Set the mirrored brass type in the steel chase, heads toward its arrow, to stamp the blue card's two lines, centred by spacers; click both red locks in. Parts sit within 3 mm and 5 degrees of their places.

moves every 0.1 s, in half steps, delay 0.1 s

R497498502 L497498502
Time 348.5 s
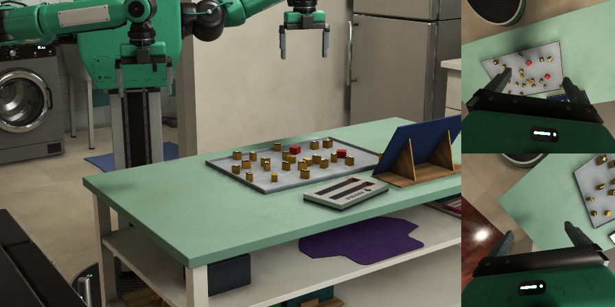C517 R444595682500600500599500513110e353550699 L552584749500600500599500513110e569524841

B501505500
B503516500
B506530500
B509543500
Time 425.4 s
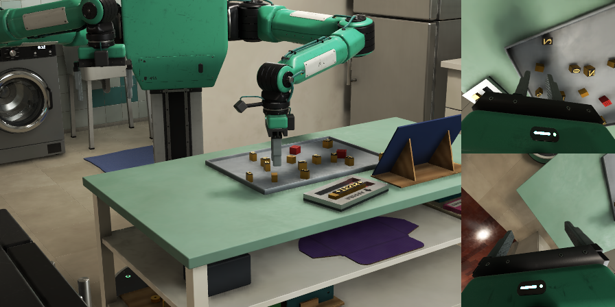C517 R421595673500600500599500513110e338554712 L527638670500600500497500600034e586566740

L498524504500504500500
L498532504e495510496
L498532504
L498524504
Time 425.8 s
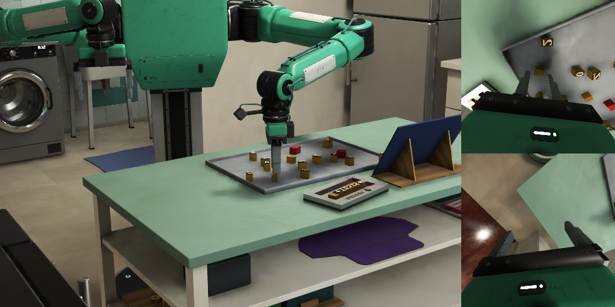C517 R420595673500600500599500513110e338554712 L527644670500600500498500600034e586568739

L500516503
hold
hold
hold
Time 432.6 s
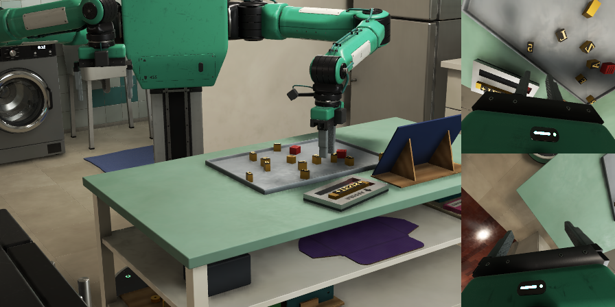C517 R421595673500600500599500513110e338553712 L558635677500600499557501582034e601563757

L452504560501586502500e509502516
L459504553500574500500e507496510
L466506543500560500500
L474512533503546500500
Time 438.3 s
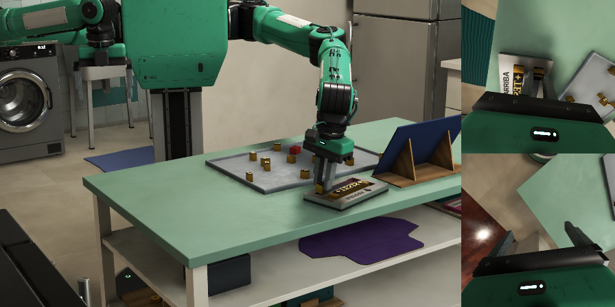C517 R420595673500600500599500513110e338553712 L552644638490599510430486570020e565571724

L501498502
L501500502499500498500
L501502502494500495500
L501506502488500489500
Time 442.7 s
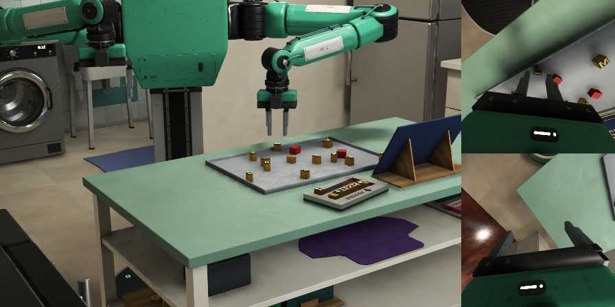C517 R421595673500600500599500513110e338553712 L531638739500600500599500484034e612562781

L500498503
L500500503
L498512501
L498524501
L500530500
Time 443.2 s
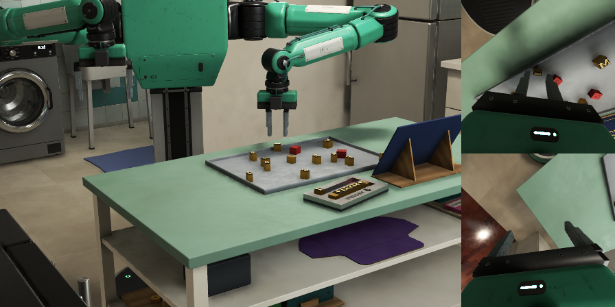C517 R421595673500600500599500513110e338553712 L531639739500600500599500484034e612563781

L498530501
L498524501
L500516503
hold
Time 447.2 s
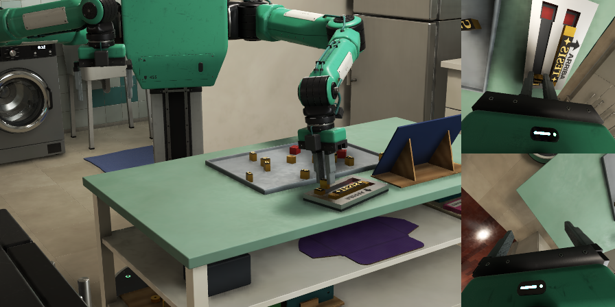C517 R421595673500600500599500513110e338553712 L555642640510599490570486430020e578565732

hold
L500504503
L498508504500502500500
L498508504
L498504504
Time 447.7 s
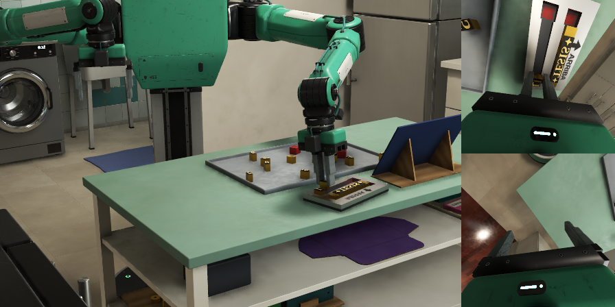C517 R420595673500600500599500513110e338553712 L555643641510599490570486430020e578566732

L498502504
L496500505
L498502504505500507500
L498506501511500512500
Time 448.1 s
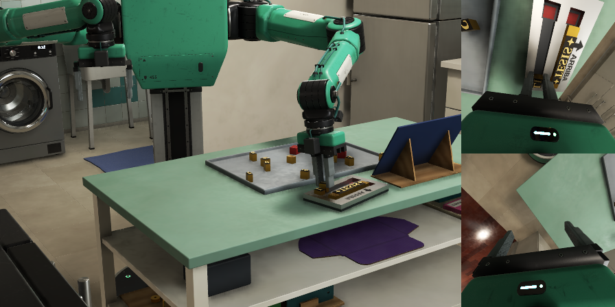C517 R420595673500600500599500513110e338553712 L555644641510599490570486430020e578566732

L500510500514500512500
L497508500512500511500
L496504498507500507500
L496500498
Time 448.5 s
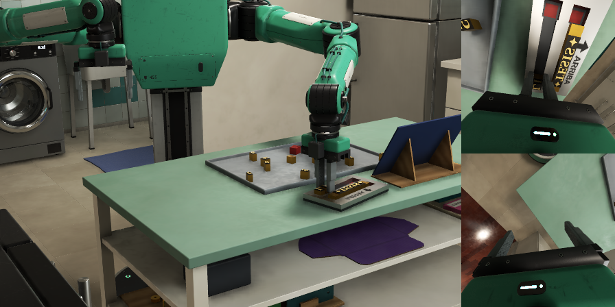C517 R421595673500600500599500513110e338553712 L555646640501600499570499429020e574569730

L494498499
hold
L498498501
hold
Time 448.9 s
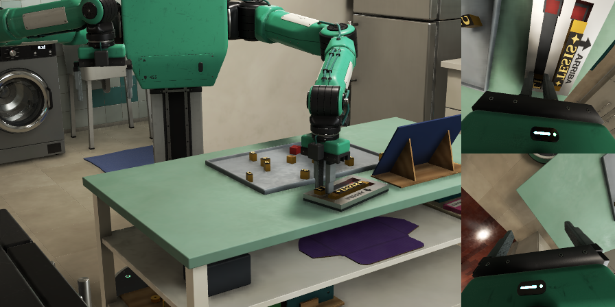C517 R421595673500600500599500513110e338553712 L554647640500600500570500429020e573570729

hold
L498498501498500501514
hold
hold
hold
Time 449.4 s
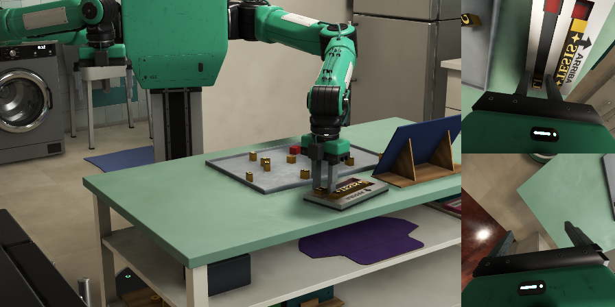C517 R420595673500600500599500513110e338553712 L554647639500600500570500429034e573570729

hold
hold
L501484504
L500460507e503478500
L503444529e527464518
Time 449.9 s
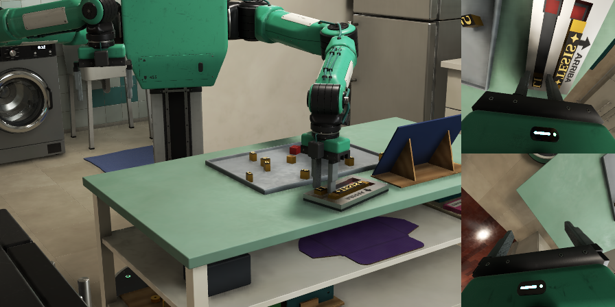C517 R420595673500600500599500513110e338553712 L554645640500600500570500429034e573570729

L508444568
L515460602
L519480618502498499500
L518492624e575488584
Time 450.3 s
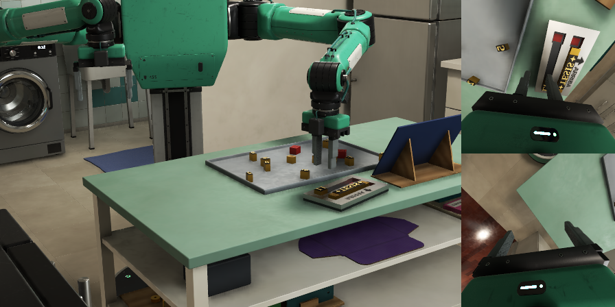C517 R420595673500600500599500513110e338553712 L556635656500600499571500429034e586562740

L516500625e568492587
Re502500499 L516502625e561496591
L516502625e555502593
Re502500499 L516500625e547500596
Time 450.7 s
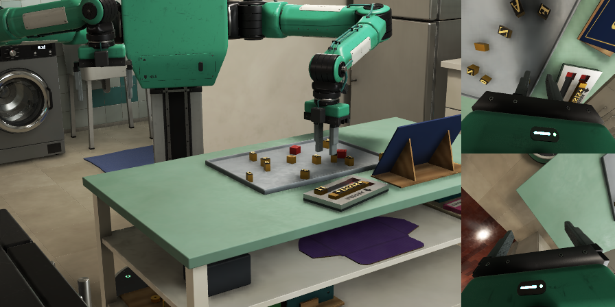C517 R421595673500600500599500513110e338553712 L560635682500600499571499430034e602560760

L518502627500498500500e541502598
L516502625e534504605
L516502625
L515502623
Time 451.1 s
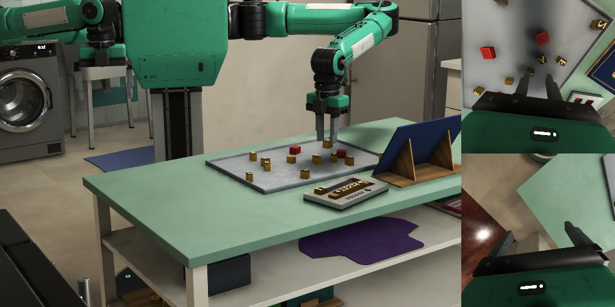C517 R421595673500600500599500513110e338552712 L564635709500600499572499430034e613560783

L516502621
L514504612503498500500
L513504599
L509508576
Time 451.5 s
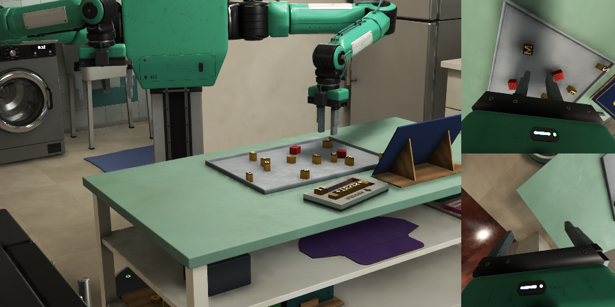C517 R421595673500600500599500513110e338553712 L567636734500600499572500431034e616562809

L506514554
L504512534
L501504516
hold
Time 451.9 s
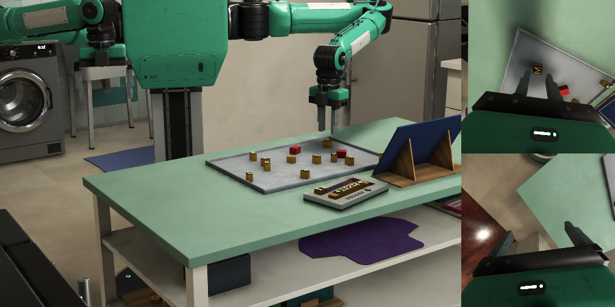C517 R421595673500600500599500513110e338553712 L569638745500600500572500431034e616563822

hold
L496512501500498500500
L496524501500496500500
L498530501
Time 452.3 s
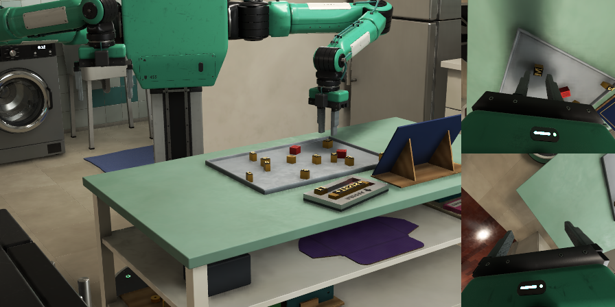C517 R421595673499600500599500513110e338553712 L569640745500600500573500432034e616563822

L498530501499498498500
L498524501
L498516501
hold
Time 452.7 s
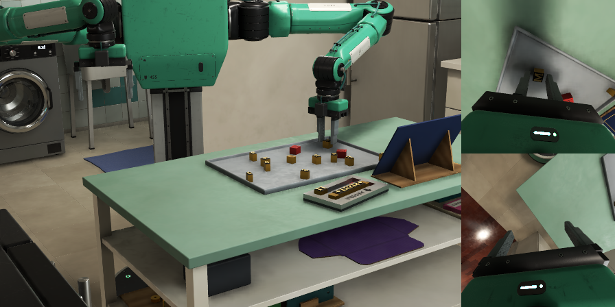C517 R421595673499600500599500513110e338553712 L569647745500600500574500433034e616563820

hold
L498498501
hold
L498498501500500500466
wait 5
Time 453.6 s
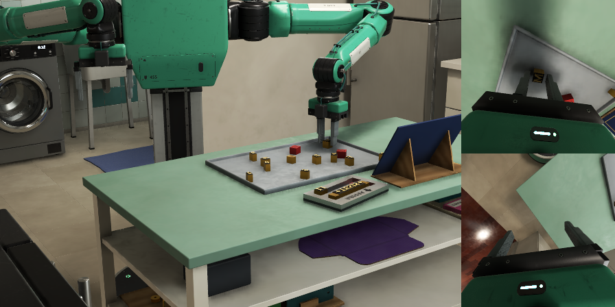C517 R421595673499600500599500513110e338553712 L569647744500600500574500433034e616563819

hold
hold
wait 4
L498494501
L497472500500498500500
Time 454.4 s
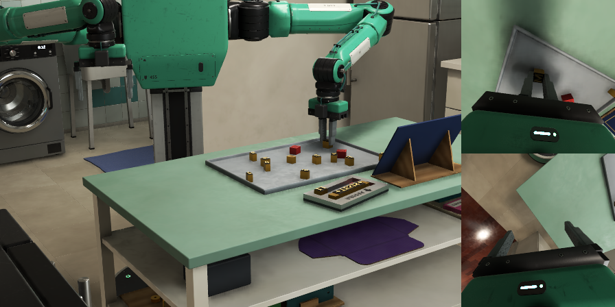C517 R421595673499600500599500513110e338553712 L569647744500600500574500433020e616563819

L498448490500488500500
L494444456499460498500
L490454419498430497500
Re500502500 L488472399499414496500e499490386
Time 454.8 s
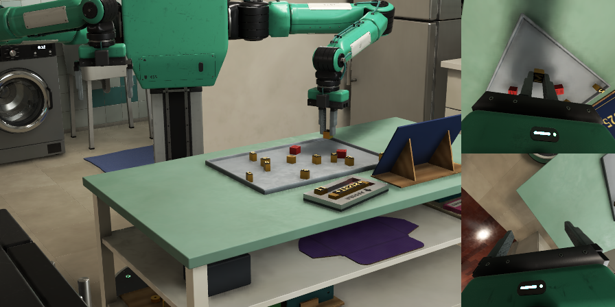C517 R421594673499600500599501513110e338553712 L568638738501600499587499450020e616563817

L488486392499408496500e493488378
L487492394499406496500e484490382
L488496399499406496500e478496388
L487496397499406496500e472500390
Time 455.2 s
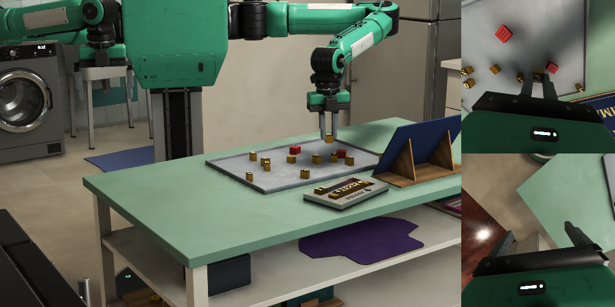C517 R421595673499600500599501513110e338553712 L566635714504600502598496518020e615561792

L487498397499406496500e465502393
L488498396501406494500e459500395
L487498394502408496500e452502399
L486498395500408497500e448504405
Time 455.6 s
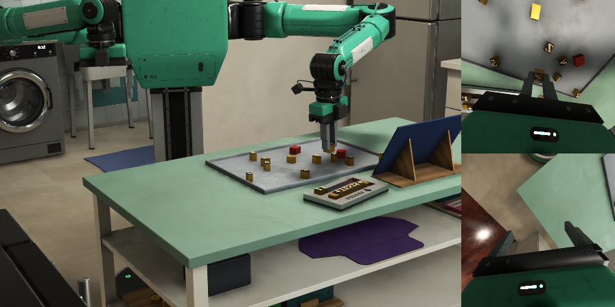C517 R421595673499600500599501513110e338553712 L563635690505600507562492578020e607561769

L486496395500406497500e443506408
L487496397503406498500e437508413
L485498398504408499500e428512411
L485500398503410500500e425516416
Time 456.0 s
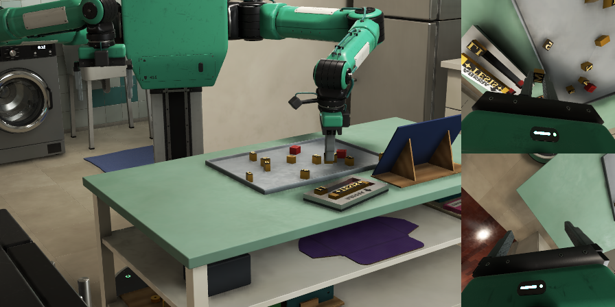C517 R421595673499600500599501513110e338553712 L560636667499599512496488599020e595562749

L487504404500416500500e424518426
L490508419500428500500e428518438
L491514435500440500500
L496526459500460500500
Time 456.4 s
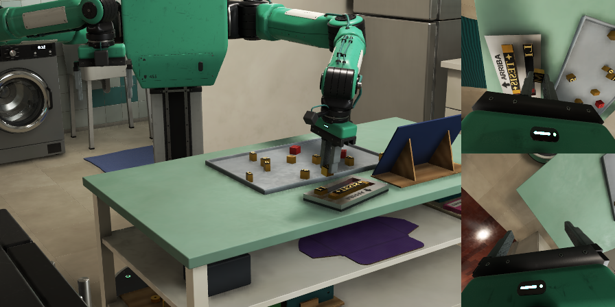C517 R421595673500600500599500513110e338552712 L557637647492599511441486579020e579564733

L499528481500480500500
L502518496
L501504502
hold
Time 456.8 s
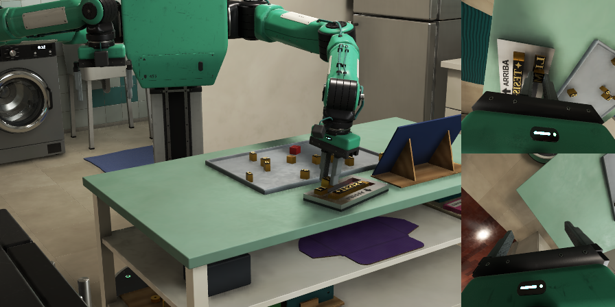C517 R421595673500600500599500513110e337552712 L557642642490599510430486570020e572568728

hold
hold
hold
L501504502
L502510503
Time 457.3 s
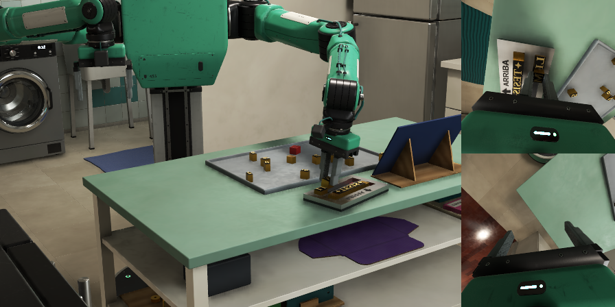C517 R420595673500600500599500513110e337552712 L557642642490599510430486570020e572569728

L502508503
L501504502
hold
L501500502499500498500
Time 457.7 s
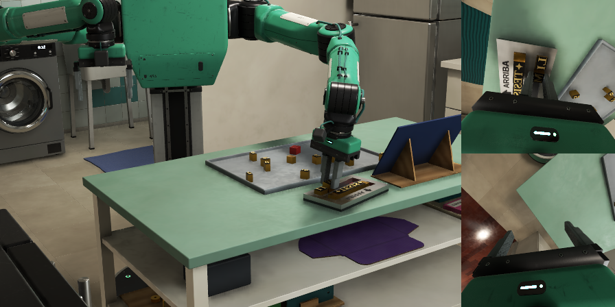C517 R420595673500600500599500513110e337552712 L557644642490599510430486570020e571570728

L501504502494500495500
L501506502488500489500
L501508502486500488500
L500508503486498488500
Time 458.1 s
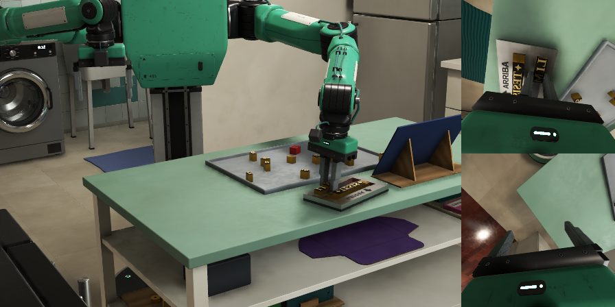C517 R420595673500600500599500513110e337552712 L557646642495600505430493571020e573569729

L497506500
L496500498
L496498498
L496498498
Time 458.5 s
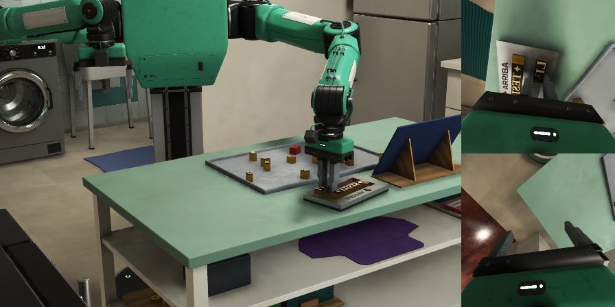C517 R421595673500600500599500513110e338552712 L556647642500600501429499571020e575569731

hold
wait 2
L496498498499500498514
hold
hold
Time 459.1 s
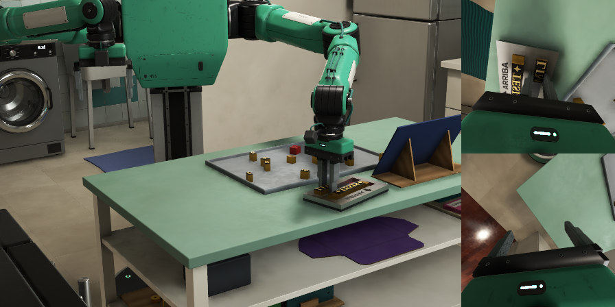C517 R421595673500600500599500513110e338552712 L556647642500600501429500571026e574569730

L500498503498500501500
hold
L501498504
L501484504
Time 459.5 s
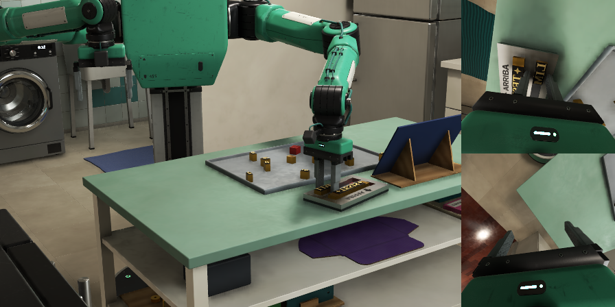C517 R420595673500600500599500513110e337552712 L556647641500600500429500571034e575569730

L500458507500502500500
L506444533500512500500e530464523
L515446575500528500500
L522460609500542500500
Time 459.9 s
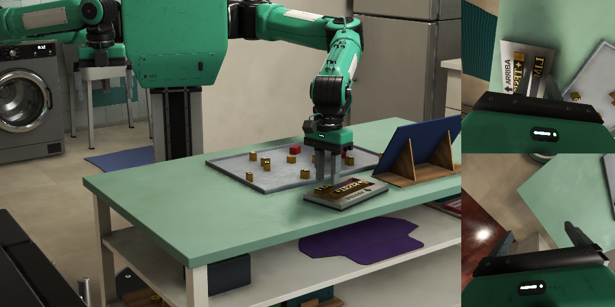C517 R420595673500600500599500513110e338552712 L556640644500600500432500573034e579564733

L525480624500548500500
Re503502498 L526494628503550500500e574492592
L524502629503552500500e565494594
Re505510497 L523502628503552500500e560498600
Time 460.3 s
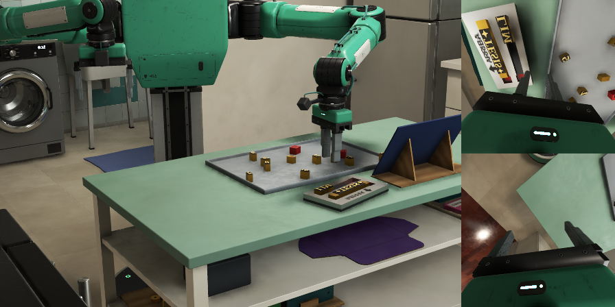C517 R421595673500600500599500513110e337552712 L562635669500600499461501592034e598560753

L523502628502550499500e552498603
L521504617501546502500
L519504604501540502500
L515508585503532500500
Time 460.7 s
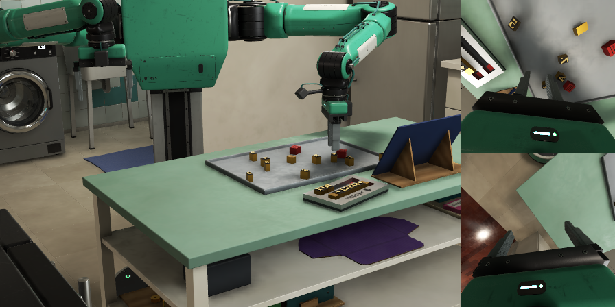C517 R421595673500600500599500513110e338554712 L567636695500600499497501600034e610560776

L511514561502524499500
L505512535502516499500
L501506516
hold
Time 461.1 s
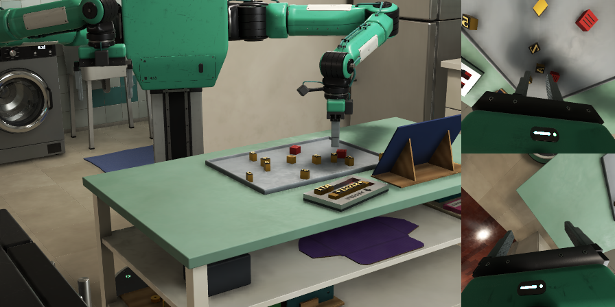C517 R421595673499600500599500513110e338554712 L570638709500600500516500599034e614561788

hold
hold
L498510501
L498524501
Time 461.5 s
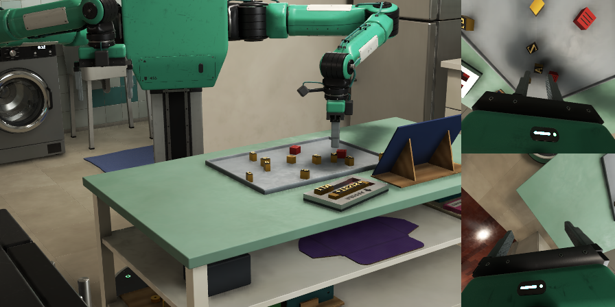C517 R421595673499600500599500513110e338554712 L570639709500600500517500599034e614561789

L498530501
L500530503e498502490
L500524503
L498514501
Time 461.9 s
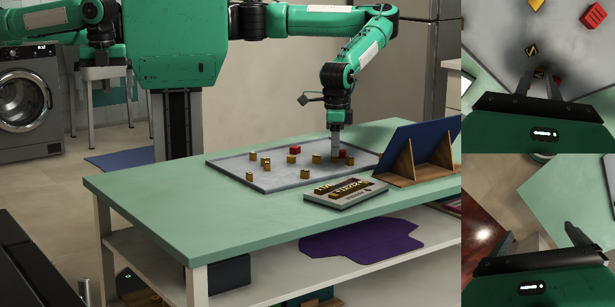C517 R421595673500600500599500513110e338553712 L570645709500600500517500599034e614563787

L498506501
hold
hold
L500498503500500500466
hold
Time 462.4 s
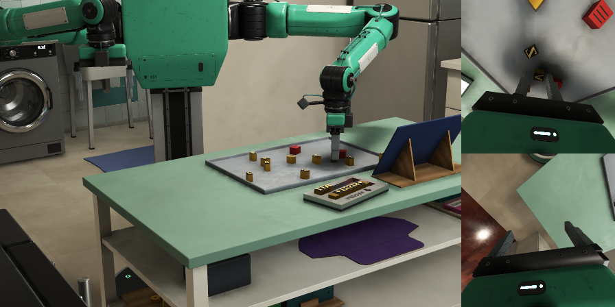C517 R421595673500600500599500513110e338553712 L570647709500600500517500599034e613563786

hold
hold
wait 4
L498492501
L496470498
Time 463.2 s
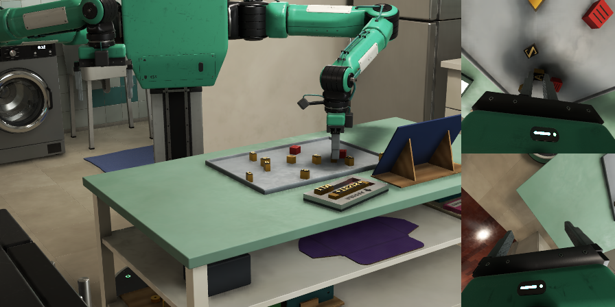C517 R421595673500600500599500513110e338553712 L570647709500600500517500599020e613563787

L495448486500494500500
L492444450503478500500
L487454411507460500500e470484408
L483472385507450500500e457488382
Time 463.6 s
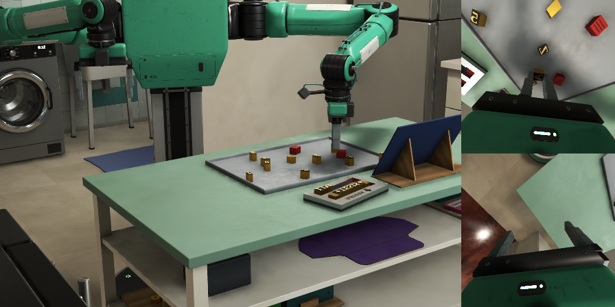C517 R421594673499600500599501513110e338553712 L569637702499600502505498600020e612561783

L480490377507448500500e447496381
L480496377506446501500e438504383
L481496379506446501500e429508388
L481500382504448502500e422512391
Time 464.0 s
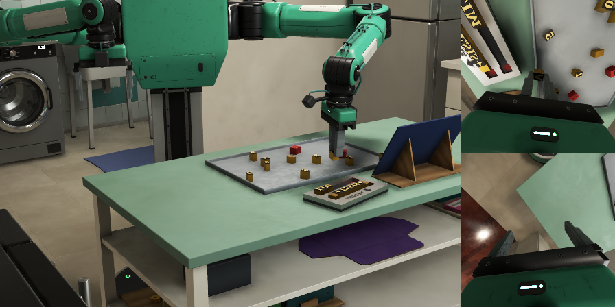C517 R421595673499600500599501513110e338553712 L565635674497600508465491593020e601560758

L483504388504450502500
L485510401504458502500
L488518423502466503500
L492526454501478502500
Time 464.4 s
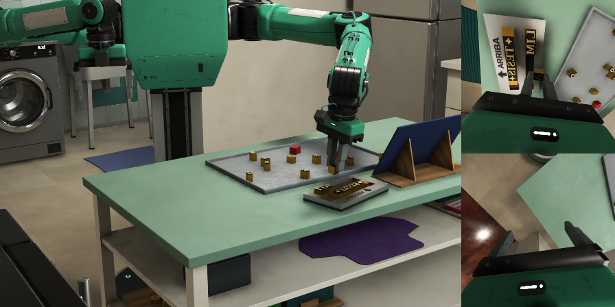C517 R421595673499600500599500513110e338553712 L561637651491599511436486575020e584563737

L496528481500490500500
L499518496
hold
hold
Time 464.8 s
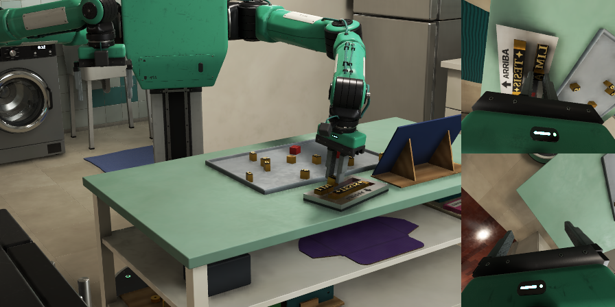C517 R421595673500600500599500513110e338553712 L561642646490599510430486570020e576567731

hold
L502504503
L502510503
L500508503
L500504503
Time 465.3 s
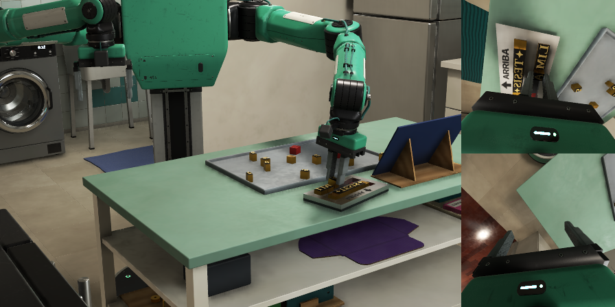C517 R420595673500600500599500513110e338553712 L561644646490599511430486570020e576568731

L501500502
L503500500497500500500
L501502502493500493500
L501506502489500488500
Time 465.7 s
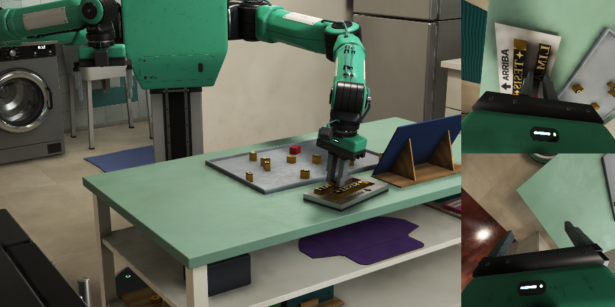C517 R420595673500600500599500513110e338553712 L561645646490599510430486570020e576569731

L501508502486500488500e509490503
L498508501486498488500
L497506500
L497502500
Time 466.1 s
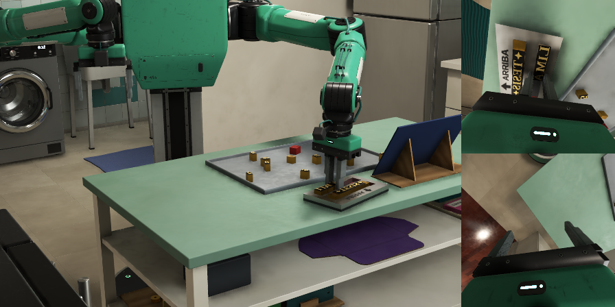C517 R420595673500600500599500513110e338553712 L561646646499600501429499571020e580566734

L496500498
L495500496
hold
hold
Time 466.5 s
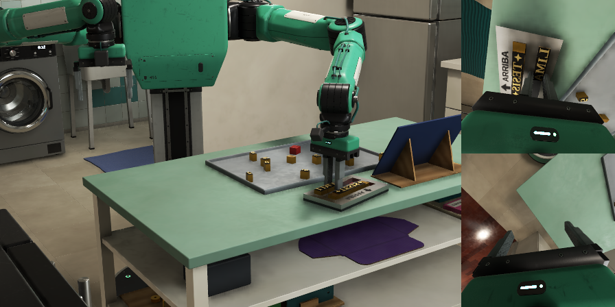C517 R420595673500600500599500513110e338553712 L560647646500600501429499571020e579567733

L497500500497500500514
hold
L498500501
hold
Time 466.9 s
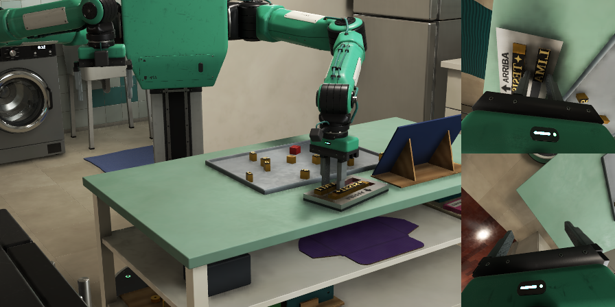C517 R421595673500600500599500513110e338553712 L560647645500600500429500571034e579567733

hold
hold
L501484504500502500500
L499460506500504500500
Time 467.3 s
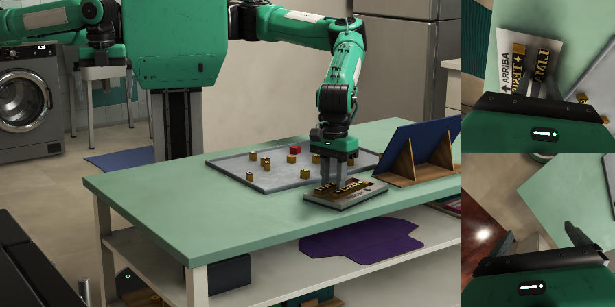C517 R421595673500600500599500513110e338553712 L560647645500600500429500571034e579567733

L494444519500524500500
L488444542500556500500
Re505502497 L482460559500578500500e536476534
L480480565500586500500e535480536
